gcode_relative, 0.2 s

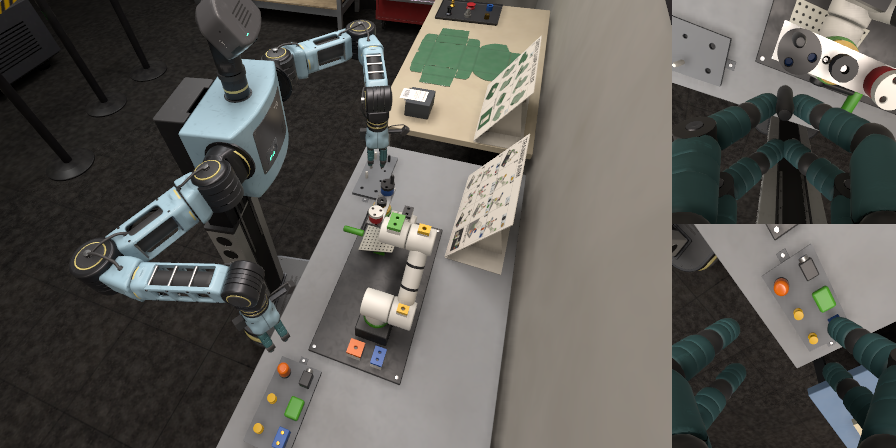R 220 -460 1075, 0 0 -100, 76 -64 0, 58, tips 18 -37 131, 19 37 131, -19 37 131, -19 -37 131. L 381 119 1076, 0 0 -100, 19 -98 0, 7, tips 18 12 131, 19 -11 131, -19 -6 130, -19 6 130. Base. Camera 486 -736 1896, -17 58 -80, 98 21 -6

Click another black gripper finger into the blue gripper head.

T2 G91 G1 X4.2 Y-1.1 Z-8.4 A0.0 B0.0 C0.0 S0.0
